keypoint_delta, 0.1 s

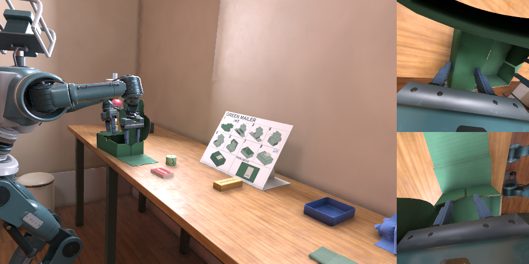R -312 366 1494, 2 100 2, -73 3 -68, 49. L -465 364 1658, 22 94 -25, 61 -33 -72, 56. Base. Camera 1226, 2 19 98, 100 -8 0

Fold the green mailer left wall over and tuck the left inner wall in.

R500518499491502492498498497 L501505499506498496500502502
